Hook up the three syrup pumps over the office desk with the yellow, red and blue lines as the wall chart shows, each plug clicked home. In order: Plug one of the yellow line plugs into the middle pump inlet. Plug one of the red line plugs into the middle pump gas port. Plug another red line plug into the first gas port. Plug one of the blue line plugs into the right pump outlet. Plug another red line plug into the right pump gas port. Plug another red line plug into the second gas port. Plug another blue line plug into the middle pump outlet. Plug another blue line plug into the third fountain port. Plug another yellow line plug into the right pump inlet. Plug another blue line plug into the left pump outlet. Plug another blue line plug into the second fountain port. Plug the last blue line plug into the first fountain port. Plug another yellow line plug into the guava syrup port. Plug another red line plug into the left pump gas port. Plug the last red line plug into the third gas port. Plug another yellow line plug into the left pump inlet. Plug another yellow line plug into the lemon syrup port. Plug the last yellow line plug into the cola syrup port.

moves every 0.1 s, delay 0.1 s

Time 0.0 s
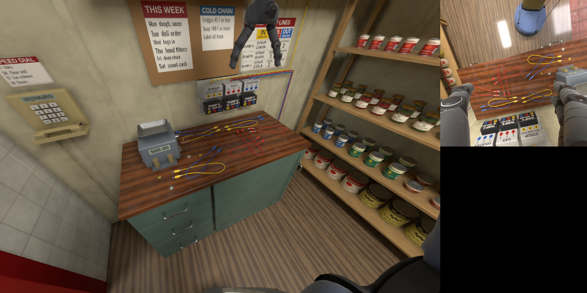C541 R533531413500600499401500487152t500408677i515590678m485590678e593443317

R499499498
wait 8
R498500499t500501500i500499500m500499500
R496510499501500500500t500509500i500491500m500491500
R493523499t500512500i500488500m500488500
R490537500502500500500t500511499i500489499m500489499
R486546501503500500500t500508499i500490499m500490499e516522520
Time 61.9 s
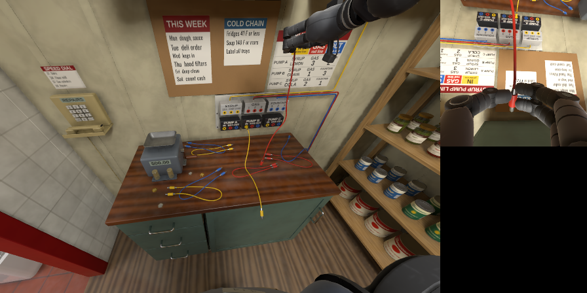C541 R560517399481540589402496481005t500485658i515511660m485514660e675507293

hold
R511498496
R525499494498500500500
R536499492495500500500
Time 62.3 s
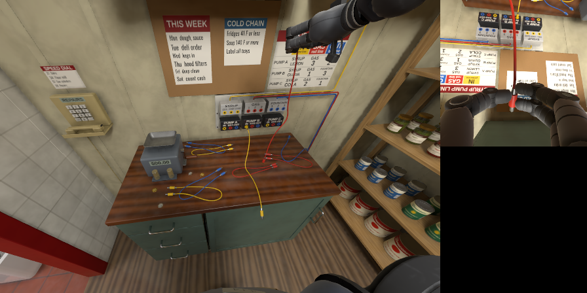C541 R564517399481541589402497481005t500485658i515511660m485514660e677508291

R541499493492500499500e516525477
R542500493490500498500
R540501493489500498500
R540504493489500498500
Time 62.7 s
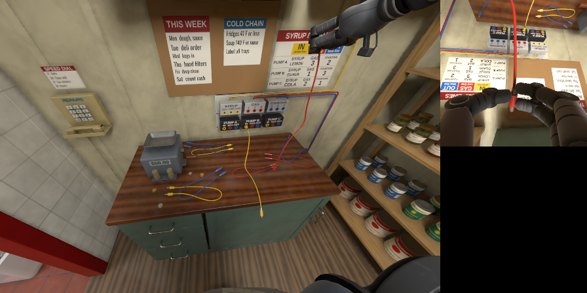C540 R582518396481552584402496481005t500485658i515511660m485514660e682518283

R539508493489501498500
R531513493490501498500e507512488
R522517493492501499500e506508485
R514520494494501499500e505507486
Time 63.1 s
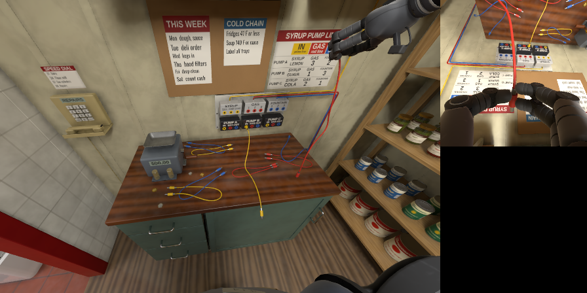C541 R598524393482564574402494481005t500485658i515511660m485514660e686525276

R502529495496500498500e505513491
R490536496498500499500e504517496
R481538498
R477536499499500500500
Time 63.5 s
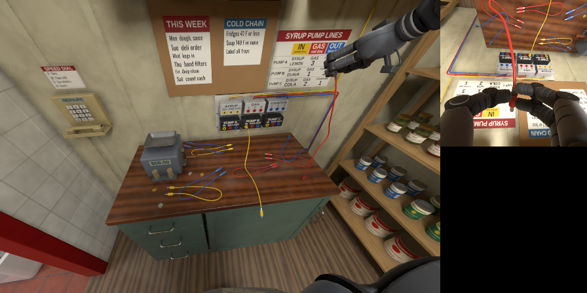C540 R596539392483567572402494482005t500485658i515511660m485514660e687529275

R475536500496500499500
R476535501494500499500
R476535503494500499500e496493511
R477536504494500499500e495491512
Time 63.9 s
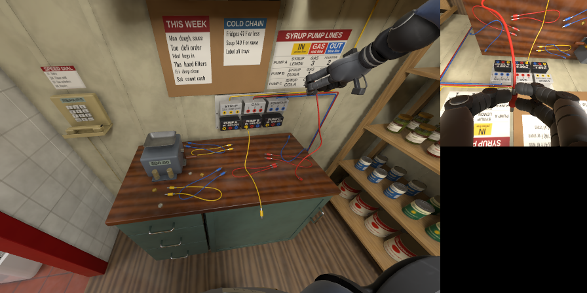C540 R586556393484572567402495483005t500485658i515511660m485514660e684524281

R479536504493500499500e494492515
R479536505493499499500e492493518
R480537507492499500500e491493519
R480537508492500500500e489491522
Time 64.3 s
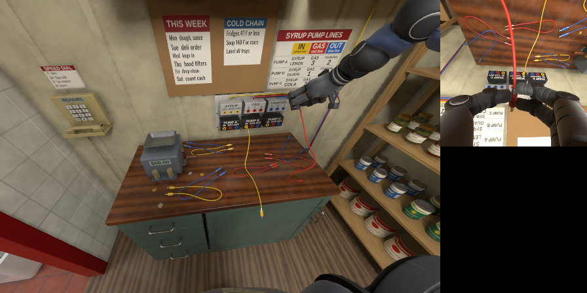C540 R577572396485580559402494483005t500485658i515511660m485514660e680518290

R480536509492500500500e488492524
R481535511491499500500e487494525
R483535514488498501500e484494528
R485535517486499501500e482494531
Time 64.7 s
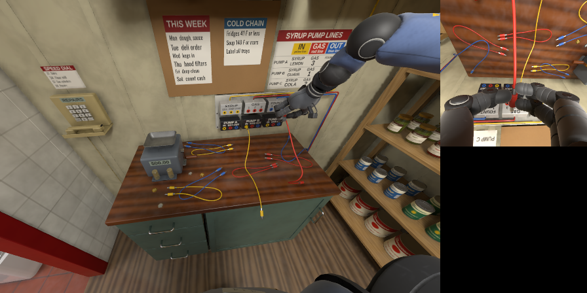C541 R570589401485588546402491483005t500485658i515511660m485514660e672512303

R488532522487499501500e480496533
R490530527487499501500e479498534
R494525532489499502500e479498531
R497523535490499502500e478500531
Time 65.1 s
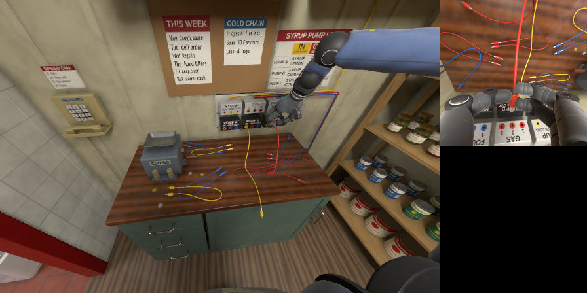C541 R566604412483595528402487484005t500485658i515511660m485514660e662509318

R498521536491500502500e476502532
R497523535491500502500e473504534
R494525533492500502500
R492527531495500502500
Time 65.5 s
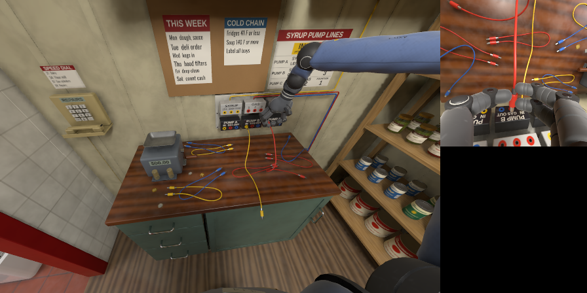C541 R565613426480597515403482486005t500485658i515512660m485514660e653509329

R490530528498500502500
R489531526500500503500
R488531524500500503500e484518521
R487531523501500503500e483518521
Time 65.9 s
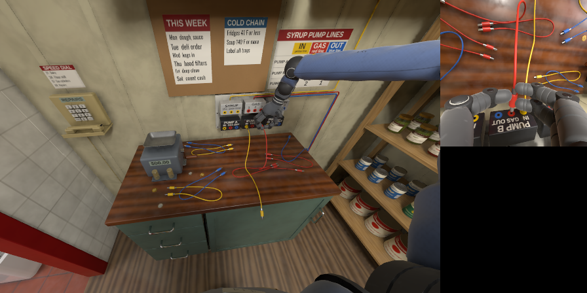C541 R561627438476597510404477487005t500485658i515511660m485514660e643515340

R487530524501501502500e483521521
R488527524501501502500e482519520
R490519521
R494509516
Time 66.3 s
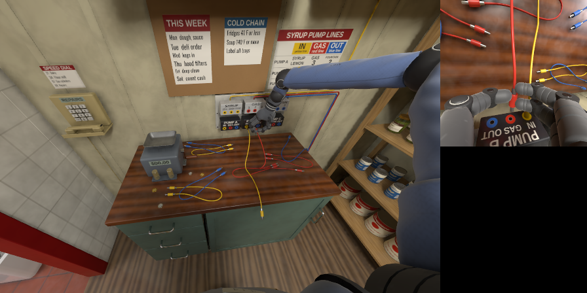C541 R556641449473596509404474487005t500485658i515511660m485514660e635522350

R497501507
hold
hold
R499498499501500500500
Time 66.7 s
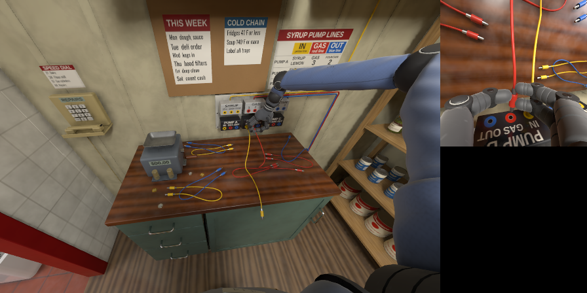C541 R555642452473596510404474487005t500485658i515511660m485514660e632524352

hold
hold
hold
R499498501500499500500
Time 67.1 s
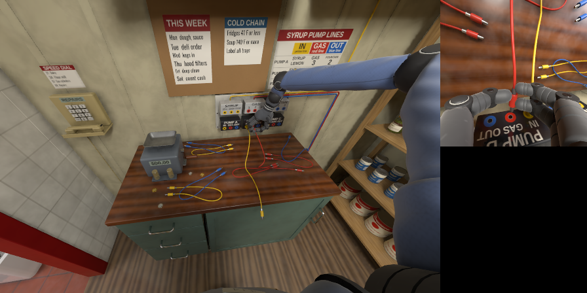C541 R555642453473596510404474487005t500485658i515511660m485514660e632524352

R499498503
R499499504499499500500
R499499504499498500500
R498499504499498500500
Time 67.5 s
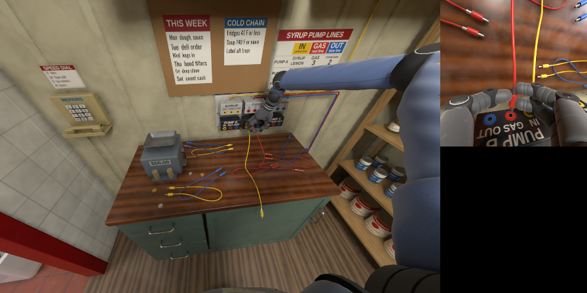C541 R555642454473596509405474486005t500485658i515511660m485514660e630524353

R498498504499498500500
R499498504
R499498503499499499500
R499498503
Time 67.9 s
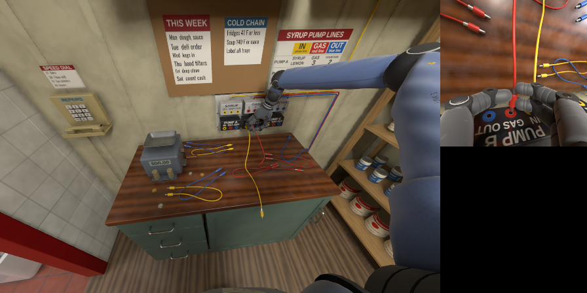C541 R555643456472596507405474483005t500485658i515511660m485514660e627524355

R498498504
R499499504
R499498503
R498498503
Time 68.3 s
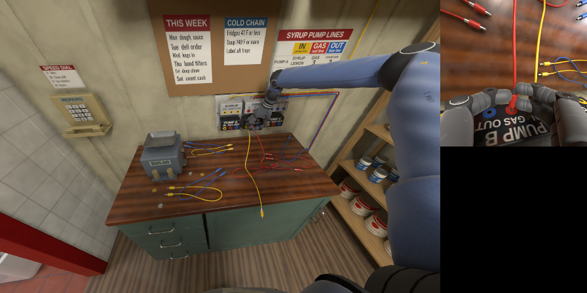C541 R555643459473596506405474483005t500485659i515511660m485514661e624524357

R498498504
R498498505
R498498505
R498497505
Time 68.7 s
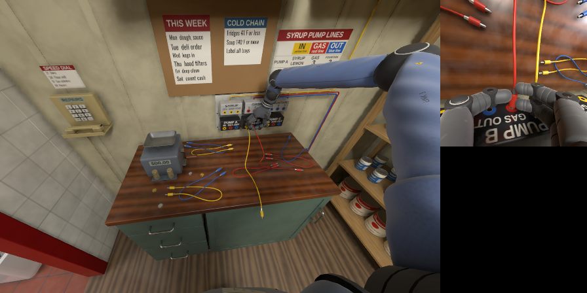C541 R555643461473596506405474483005t500485659i515511660m485514660e623525358

R498497506
R498497507
R497497507
R498497504501500500500
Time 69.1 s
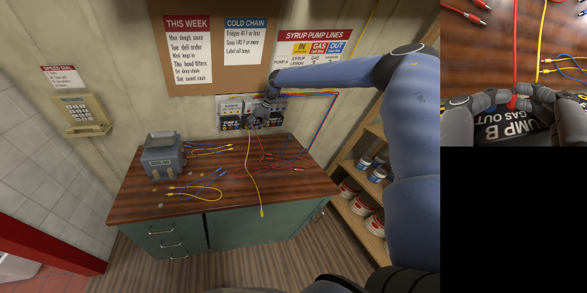C541 R554643462473596506405474483005t500485659i515511660m485514660e621525360

R498497502
R499497501
hold
hold
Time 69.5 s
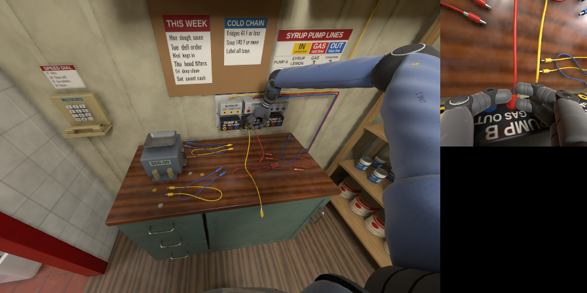C541 R554643462473596507405474483005t500485659i515511660m485514661e622525359

R499498499
hold
hold
hold
R499498498
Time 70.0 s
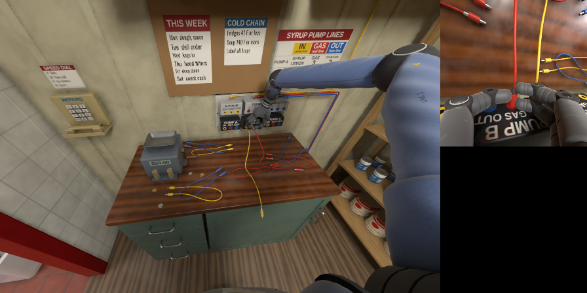C541 R555643462473596507405474483005t500485659i515511660m485514661e622525359

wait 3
Rt500519488i500484492m500483491
Rt500515490i500488493m500486492
Rt500505496i500498497m500496496
Rt500495500i500507500m500505499
Rt500492501i500509500m500507499
Rt500491501i500510501m500508500
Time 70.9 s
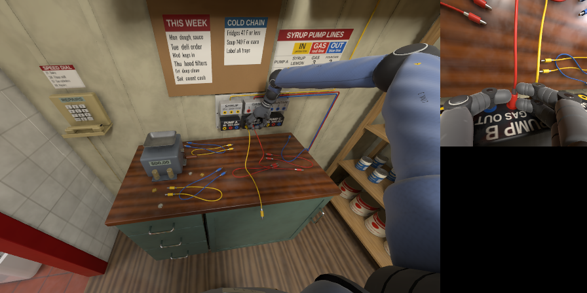C541 R555643461473596507405474483009t500483658i515515659m485516660e623525358

R499498499t500495500i500505500m500505500
Rt500499499i500502500m500502500
hold
R501491496t500501500
